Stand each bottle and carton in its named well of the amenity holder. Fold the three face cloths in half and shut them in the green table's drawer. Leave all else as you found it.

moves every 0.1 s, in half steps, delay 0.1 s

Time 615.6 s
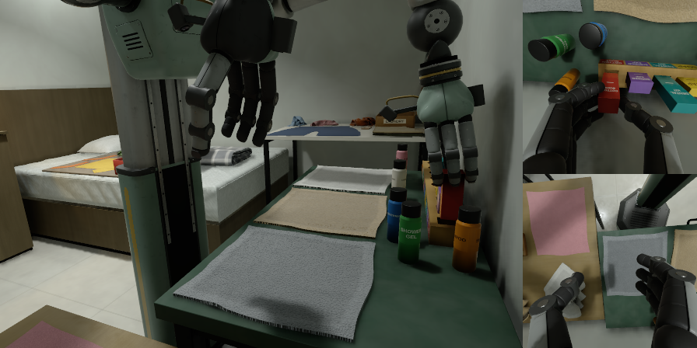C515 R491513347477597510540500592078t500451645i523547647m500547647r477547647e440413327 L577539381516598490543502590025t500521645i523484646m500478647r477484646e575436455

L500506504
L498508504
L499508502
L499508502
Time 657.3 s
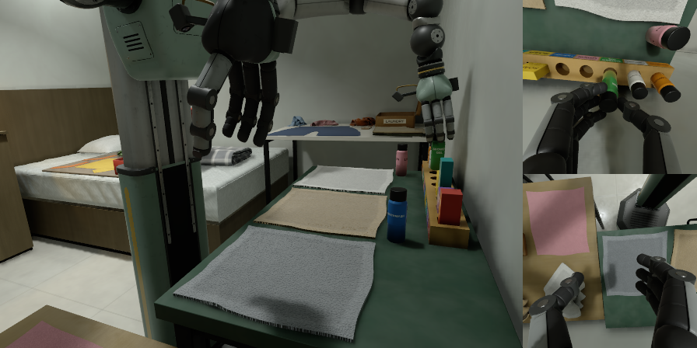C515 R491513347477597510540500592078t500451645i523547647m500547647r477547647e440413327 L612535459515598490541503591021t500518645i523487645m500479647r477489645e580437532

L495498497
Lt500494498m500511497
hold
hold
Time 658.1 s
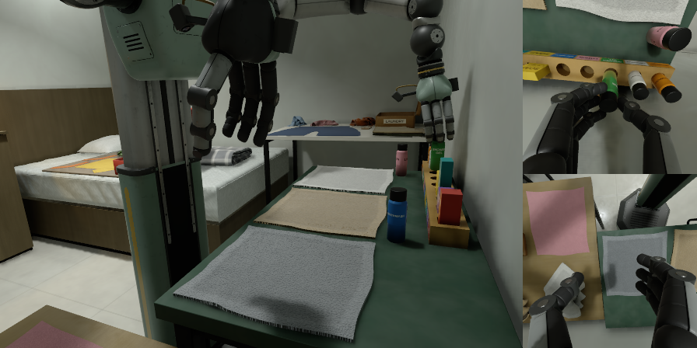C515 R491513347477597510540500592078t500451645i523547647m500547647r477547647e440413327 L612536458515598491541502591022t500519645i523487645m500479647r477488645e581437530

L496504500t500493498m500511497r500501500
L497504501
L497506501
L497508501
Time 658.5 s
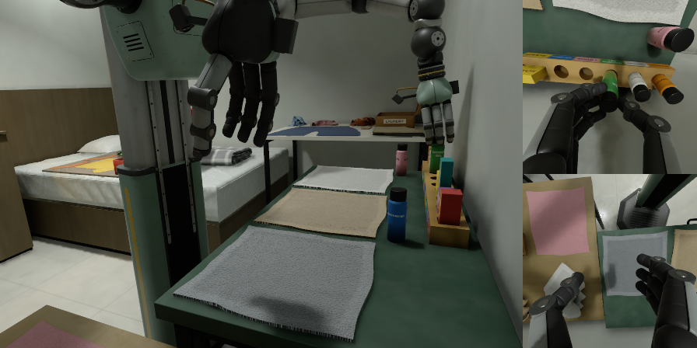C515 R491513347477597510540500592078t500451645i523547647m500547647r477547647e440413327 L612537458515599493541500591021t500519645i523487645m500479647r477488645e582437528

L497508501
L497508501
L498506499
L499506502t500495498m500510497r500499500
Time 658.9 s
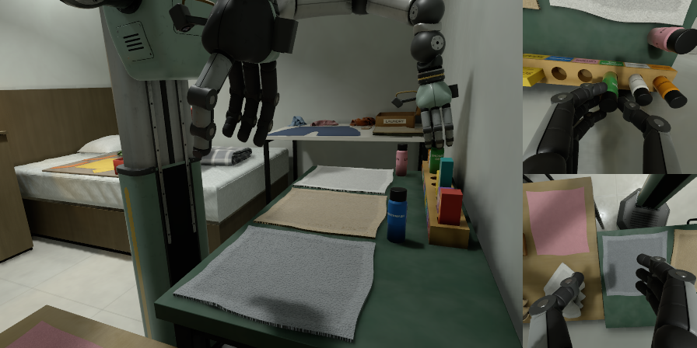C515 R491513347477597510540500592078t500451645i523547647m500547647r477547647e440413327 L612540458515599493541500591021t500519645i523487645m500479647r477489645e582438528

L499506502
L497508501
L496508500t500494498
L497506501m500511497
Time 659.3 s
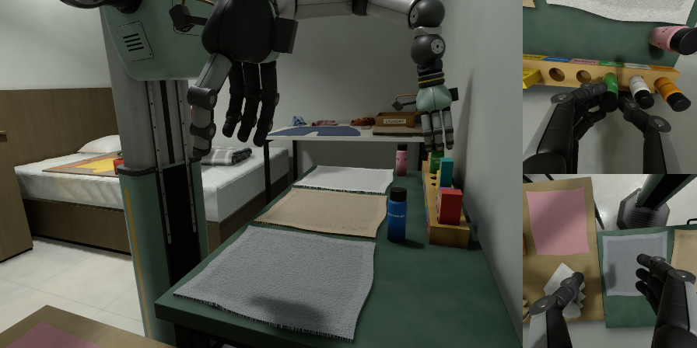C515 R491513347477597510540500592078t500451645i523547647m500547647r477547647e440413327 L612542458515599493541500591022t500519645i523487645m500479647r477488645e582439528

L498506499t500493498r500501500
L498506499
L497506501
hold
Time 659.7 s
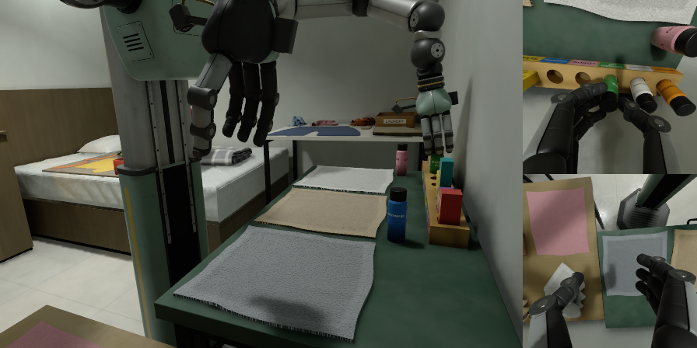C515 R491513347477597510540500592078t500451645i523547647m500547647r477547647e440413327 L612544458515599493541500591021t500519645i523487645m500479647r477489645e582439527

hold
L497498501
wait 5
Lt500497499m500506498
Lt500499500m500501500
Lt500501500i500499500m500499500r500499500
hold
Lt500501500i500498500m500499500r500498500
Lt500502500i500498500m500499500r500498500
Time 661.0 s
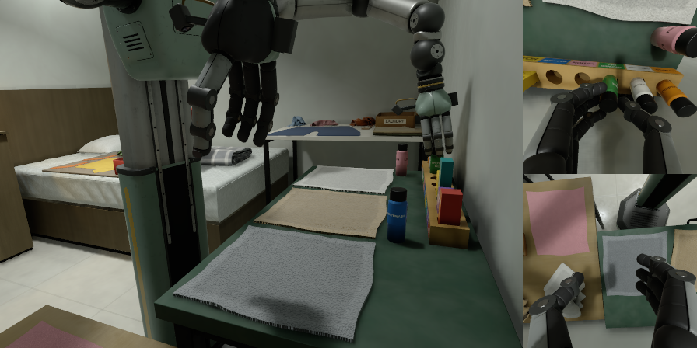C515 R491513347477597510540500592078t500451645i523547647m500547647r477547647e440413327 L612544458515599493541500591025t500520645i523486645m500477647r477488645e582440527

Lt500505499i500495500m500495499r500495500
Lt500508499i500490501m500493499r500489501
Li500490501m500496499r500489501
Lt500504500m500499500r500491501
Lm500502500
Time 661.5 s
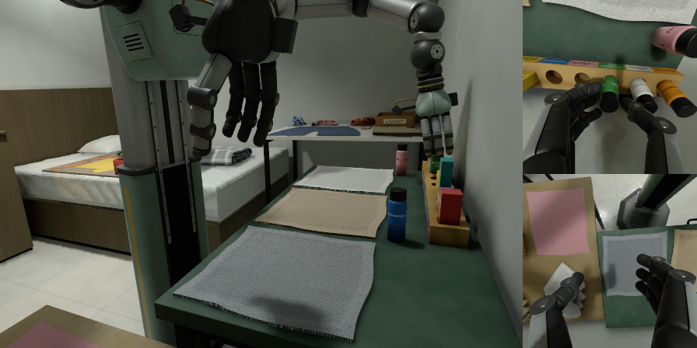C515 R491513347477597510540500592078t500451645i523547647m500547647r477547647e440413327 L612544458515599493541500591036t500526645i523478646m500472647r477479646e582440527

hold
hold
hold
L497484501i500499500
L497468501t500502500i500497500m500498500r500497500
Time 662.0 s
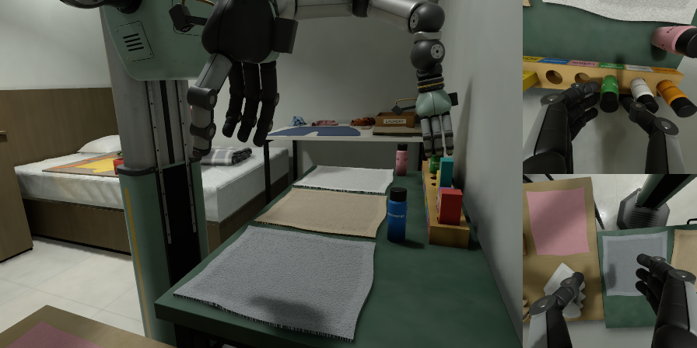C515 R491513347477597510540500592078t500451645i523547647m500547647r477547647e440413327 L612544458515599493541500591036t500528645i523475646m500474647r477475646e582440527

L496452504t500504500i500495500m500496500r500495500
L491444513
L484458532t500503500
L477478551499500497500
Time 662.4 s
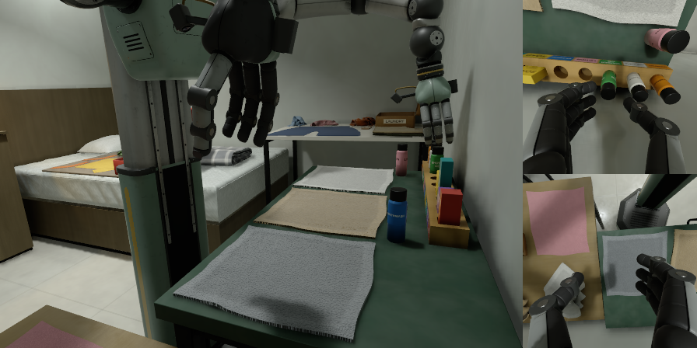C515 R491513347477597510540500592078t500451645i523547647m500547647r477547647e440413327 L611535459516599493541500591041t500530645i523471646m500471647r477471646e581437531

L474492561
L473496563
L473498563498500499500
L472502562
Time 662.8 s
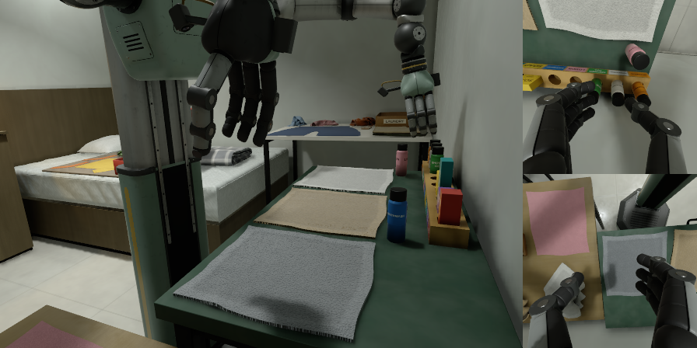C515 R491513347477597510540500592078t500451645i523547647m500547647r477547647e440413327 L606532471517598492541500591043t500531645i523470646m500470647r477470646e574440544

L474512556501500498500
L479524548501500498500
L485542530
L491556513
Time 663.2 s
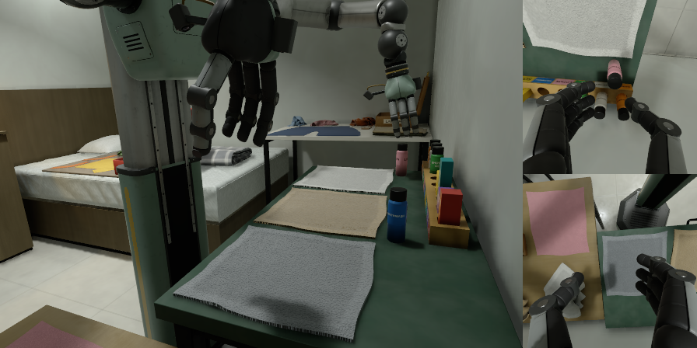C515 R491513347477597510540500592078t500451645i523547647m500547647r477547647e440413327 L601535484518598492541500591044t500532645i523470646m500470647r477470646e565445557

L498550504
L498534499
L496516498
hold
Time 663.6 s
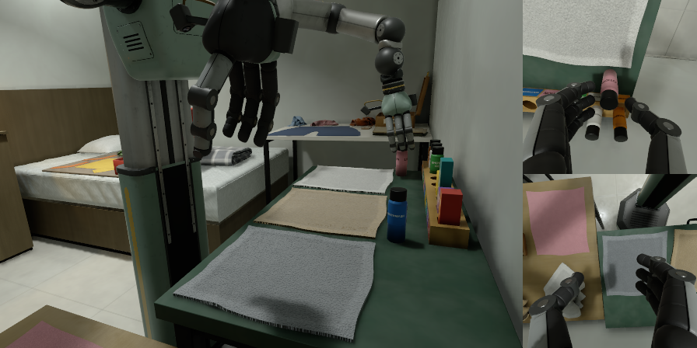C515 R491513347477597510540500592078t500451645i523547647m500547647r477547647e440413327 L601546485518598492541500591044t500532645i523470646m500470647r477470646e566447556

L497496501
hold
Lt500499500i500501500m500502500r500501500
L500498500t500496500i500504500m500505500r500504500
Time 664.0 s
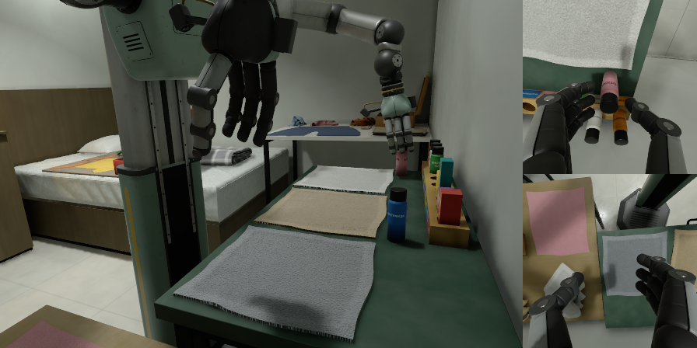C515 R491513347477597510540500592078t500451645i523547647m500547647r477547647e440413327 L600546485518598492541500591044t500532645i523470646m500470647r477470646e566447556

Lt500494500i500506500m500506500r500506500
Lt500491500i500509500m500508500r500509500
L497498501t500489500i500510500m500510500r500510500
Lt500499500i500500501m500501500r500500501
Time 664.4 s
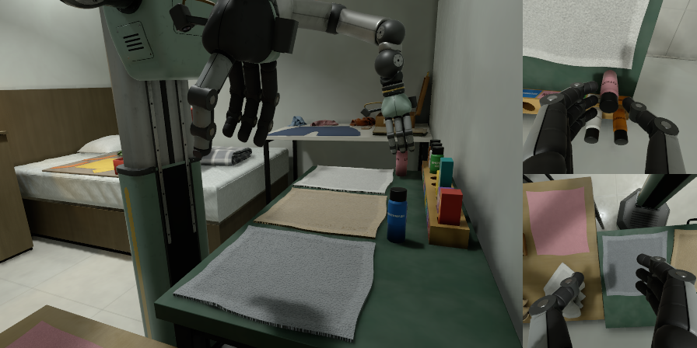C515 R491513347477597510540500592078t500451645i523547647m500547647r477547647e440413327 L601546485518598492541500591033t500527645i523475646m500476647r477475646e566447556

Lt500495499i500502500m500503499r500502500
Lt500501500i500501500m500501500r500501500
Li500505500m500501500r500505500
Li500505500r500505500
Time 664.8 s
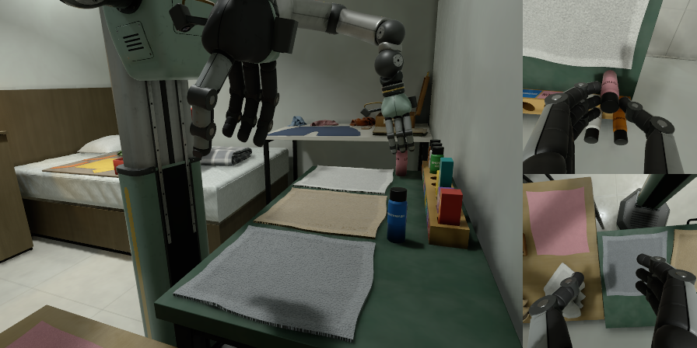C515 R491513347477597510540500592078t500451645i523547647m500547647r477547647e440413327 L601546485518598492541500591025t500522645i523479647m500479646r477479647e566447556

Lt500499500i500500499r500500499
Lt500495499i500500499m500503499r500500499
Lt500491498i500501499m500505499r500501499
hold
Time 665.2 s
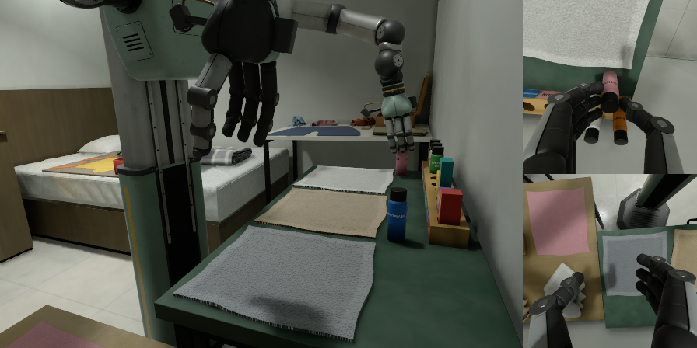C515 R491513347477597510540500592078t500451645i523547647m500547647r477547647e440413327 L601546485518598492541500591025t500522645i523482646m500479647r477482646e566447556

Lt500495499
Lt500496499i500502500m500507498r500502500
Lt500496499m500508498
Lt500495498i500502500r500502500
Lm500508498
Lt500494498
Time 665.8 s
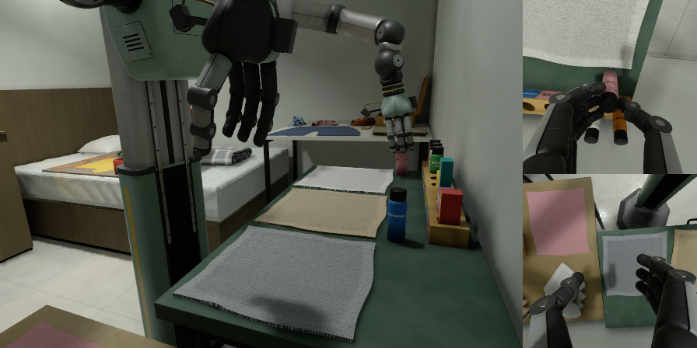C515 R491513347477597510540500592078t500451645i523547647m500547647r477547647e440413327 L601546485518598492541500591022t500519644i523486645m500479647r477485645e566447556

Li500501500m500509498r500501500
L497496501
L497484501t500494498
L498468499t500493498i500501500r500501500
L496450498m500510497
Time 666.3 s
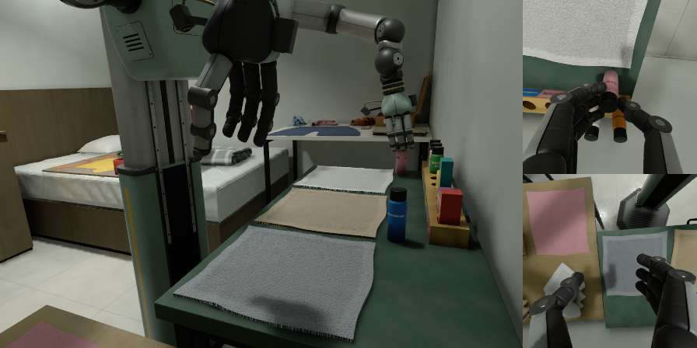C515 R491513347477597510540500592078t500451645i523547647m500547647r477547647e440413327 L601544485518598492541500591022t500519644i523486645m500479647r477486645e565447557

L496438500
L497434501t500493498i500501500m500511497r500501500
L498434499
L498432495
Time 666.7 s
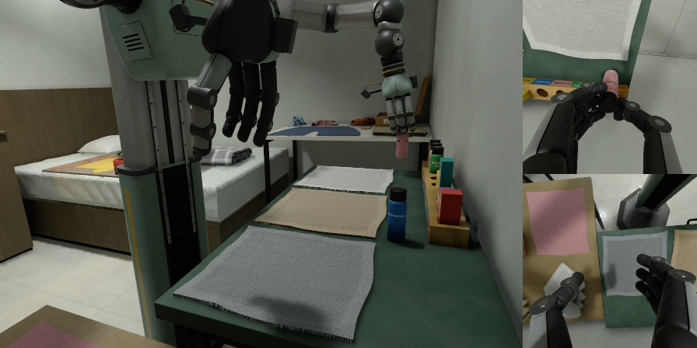C515 R491513347477597510540500592078t500451645i523547647m500547647r477547647e440413327 L601531485518598491541501591021t500518644i523487645m500479647r477487645e563446559

L499438488t500492498i500501500r500501500
L503452468
L505468449
L506482438
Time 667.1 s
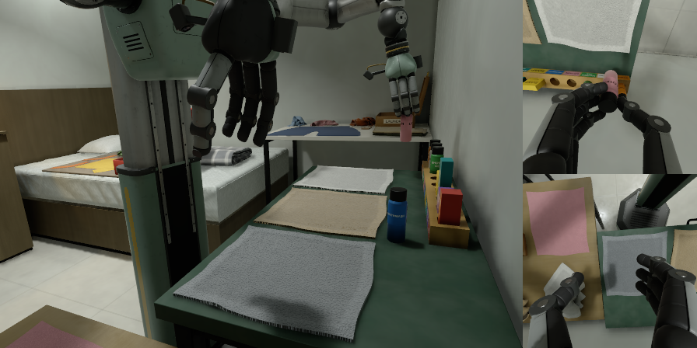C515 R491513347477597510540500592078t500451645i523547647m500547647r477547647e440413327 L601519480518598491541500591021t500518645i523488645m500478648r477488645e565443556

L505492436t500494498m500510497e540468442
L505498436t500495498i500499500r500499500
L505498436t500496499
L504498437m500509497
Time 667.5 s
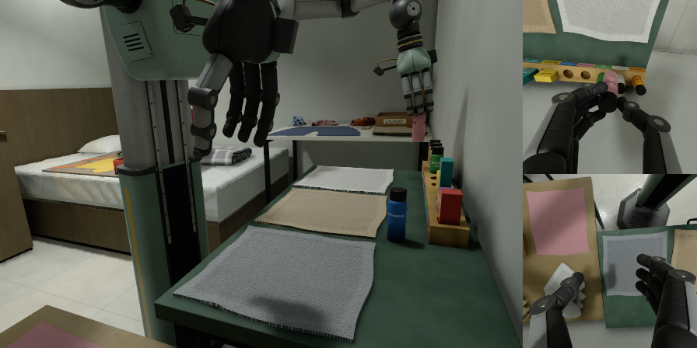C515 R491513347477597510540500592078t500451645i523547647m500547647r477547647e440413327 L603518466518598492541500591021t500518645i523488645m500478648r477488645e574437544

L506496434t500496499m500510497
L505500436m500511497
L506506438
L505522449
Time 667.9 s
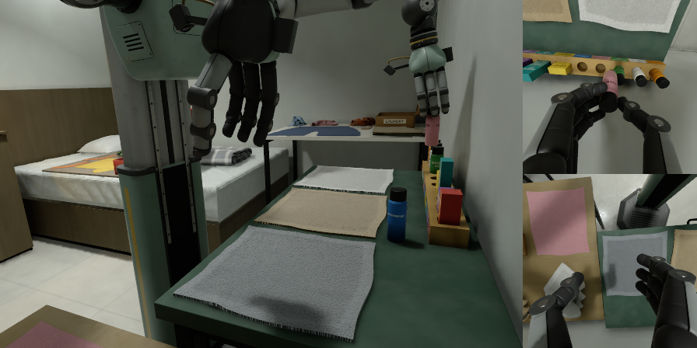C515 R491513347477597510540500592078t500451645i523547647m500547647r477547647e440413327 L605519452518598492541500591022t500519645i523487645m500479648r477487645e580433530

L502540463m500509497e514506458
L500554482e511516470
L497558496e507524486
L496552503e505522489
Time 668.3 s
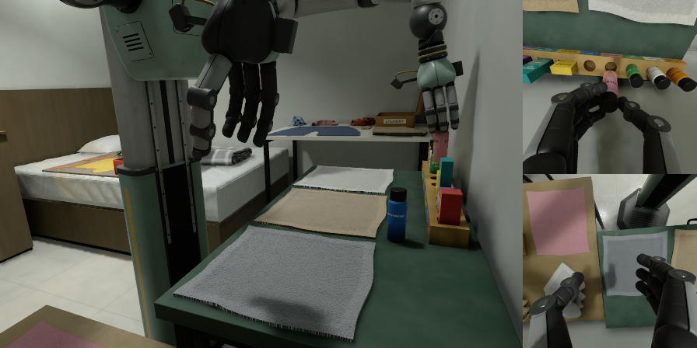C515 R491513347477597510540500592078t500451645i523547647m500547647r477547647e440413327 L606529445518598492541500591022t500519645i523487645m500479647r477487645e584435521

L499534502e504514493
L497516501e502508496
Le501504498
hold
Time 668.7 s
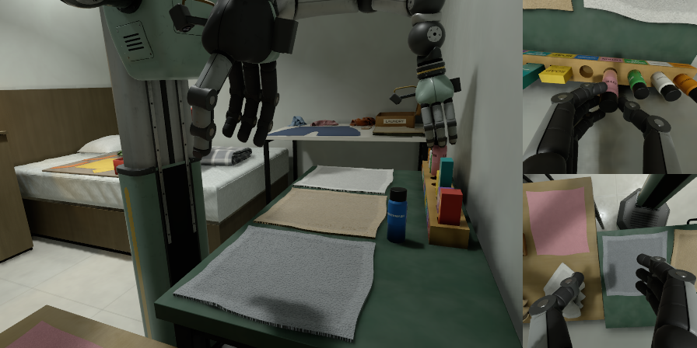C515 R491513347477597510540500592078t500451645i523547647m500547647r477547647e440413327 L606536445518598492541500591022t500519645i523487645m500479647r477487645e584438519

hold
hold
L499500502
L499504502
L497506501
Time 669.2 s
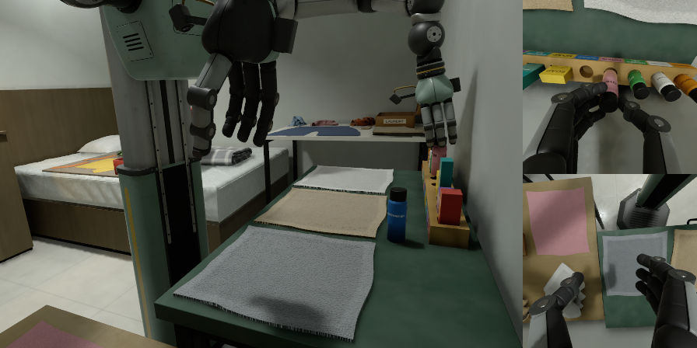C515 R491513347477597510540500592078t500451645i523547647m500547647r477547647e440413327 L606536445518598492541500591022t500519645i523487645m500479647r477487645e584438520

L497506501
L497506501
L497506501
L497506501
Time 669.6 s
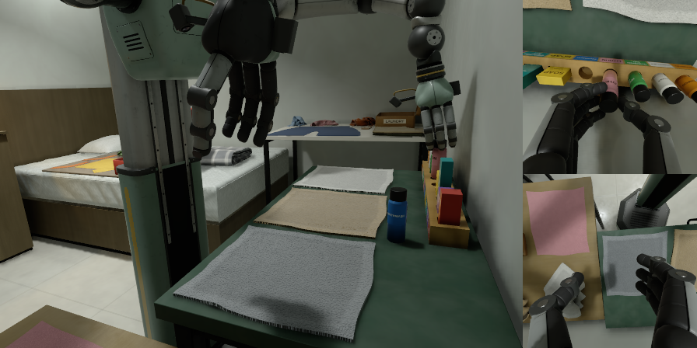C515 R491513347477597510540500592078t500451645i523547647m500547647r477547647e440413327 L606537445518598492541500591022t500519645i523487645m500479647r477487645e585439519

L497506501
L498506499
L500508500
L499508502
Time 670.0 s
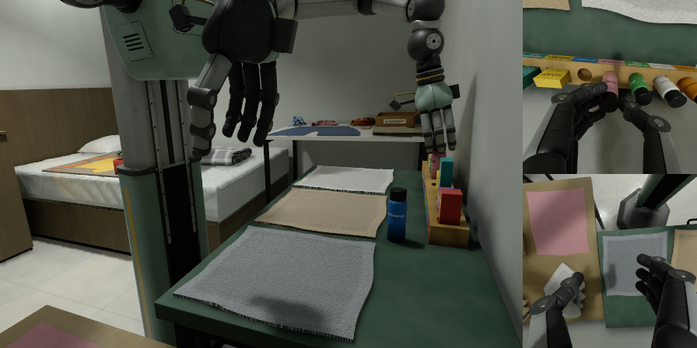C515 R491513347477597510540500592078t500451645i523547647m500547647r477547647e440413327 L606539445518598492541500591022t500519645i523487645m500479647r477487645e585440519

L497508501
L497506501
L497506501
L497506501
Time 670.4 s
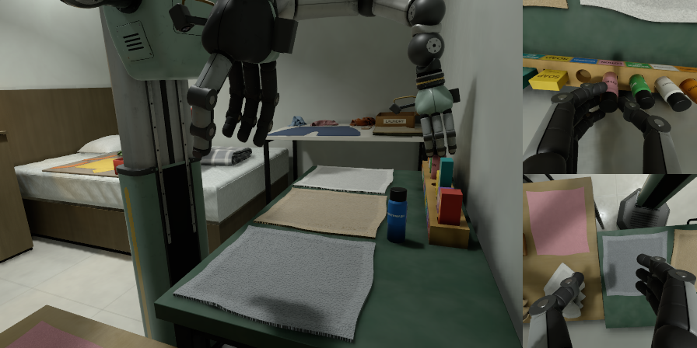C515 R491513347477597510540500592078t500451645i523547647m500547647r477547647e440413327 L606542445518598492541500591022t500519645i523487645m500479647r477487645e585441519

L497506501
L497506501
L497506501
L497504501
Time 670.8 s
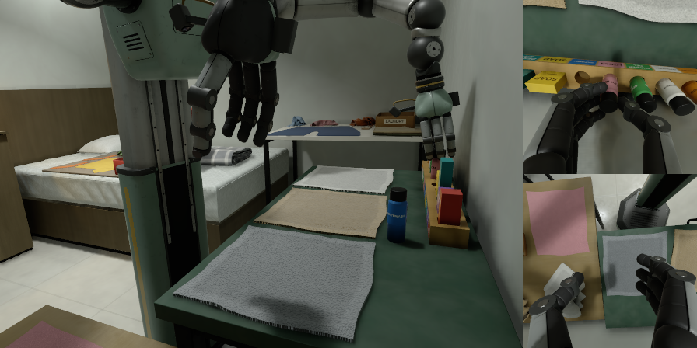C515 R491513347477597510540500592078t500451645i523547647m500547647r477547647e440413327 L606543445518598492541500591022t500519645i523487645m500479647r477487645e585442518

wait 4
L499500502
hold
hold
hold
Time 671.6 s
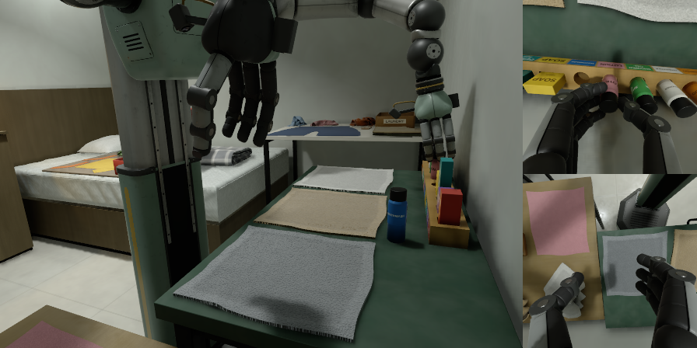C515 R491513347477597510540500592078t500451645i523547647m500547647r477547647e440413327 L606544445518598492541500591023t500520645i523487645m500479648r477487645e585442518

Lt500497499m500505499
Lt500501500m500501500
Li500499500m500499500r500499500
Lt500501500
Lt500501500i500498500m500499500r500498500
Lt500501500i500498500m500499500r500498500
Lt500505499i500494500m500495499r500494500
Lt500507500i500490501m500493500r500490501
Li500490501m500495499r500490501
Lt500504500m500499500
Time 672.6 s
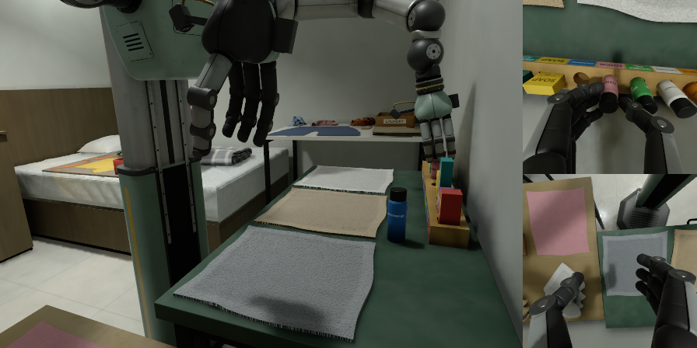C515 R491513347477597510540500592078t500451645i523547647m500547647r477547647e440413327 L606544445518598492541500591032t500524645i523482646m500474647r477481646e585442518

Lm500502500
Lm500502500
hold
hold
L497484501i500499500
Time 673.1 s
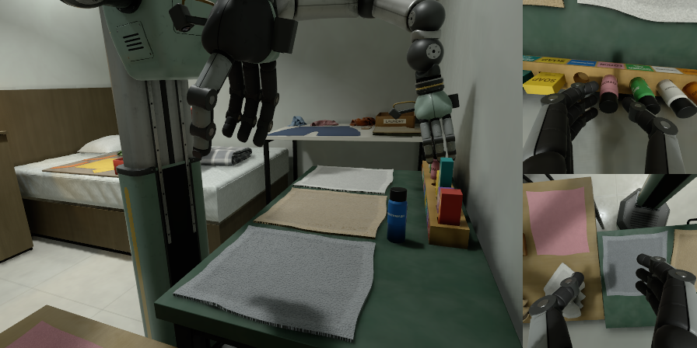C515 R491513347477597510540500592078t500451645i523547647m500547647r477547647e440413327 L606544445518598492541500591036t500527645i523475646m500474647r477475646e585442518

L497466501
L498446499499502502500e497476505
L495436497t500502500i500498500m500499500r500498500e497470501
L486442484t500505500i500495500m500496500r500495500e500472487
